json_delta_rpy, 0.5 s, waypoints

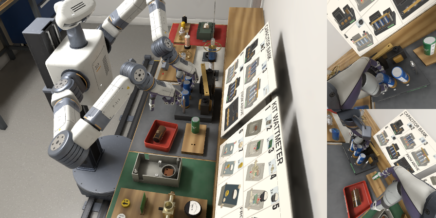R 468 -215 204, 0 -1 -100, 85 53 -1, 88, tips 15 -5 124, 23 98 126, 7 99 126, -10 40 66, -21 39 60. L 524 17 117, 0 -1 -100, -99 -13 0, 27, tips 15 -24 124, 24 -65 125, 6 -66 126, -10 -43 56, -22 -42 51. Base. Camera 673 -1025 986, -18 70 -69, 98 19 -7

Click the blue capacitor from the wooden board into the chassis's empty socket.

{"right": {"position": {"x": -0.1, "y": 0.1, "z": 0.1}, "grip": 0.92, "thumb": {"thumb_x": 0.0, "thumb_y": -0.4, "thumb_z": 0.0}, "middle": {"middle_x": -0.1, "middle_y": 0.4, "middle_z": -0.1}, "ring": {"ring_x": 0.0, "ring_y": 0.1, "ring_z": -0.2}, "little": {"little_x": 0.4, "little_y": 0.5, "little_z": -0.4}}, "left": {"position": {"x": 0.7, "y": 1.1, "z": -3.3}, "rotation": {"roll": 0.9, "pitch": -0.4, "yaw": -0.5}, "grip": 0.13, "thumb": {"thumb_x": 2.0, "thumb_y": -22.4, "thumb_z": -6.0}, "index": {"index_x": -1.7, "index_y": 10.6, "index_z": -3.2}, "middle": {"middle_x": 0.2, "middle_y": 10.4, "middle_z": -3.8}, "ring": {"ring_x": 0.3, "ring_y": 0.5, "ring_z": 0.4}, "little": {"little_x": 0.6, "little_y": 0.7, "little_z": 0.5}}}
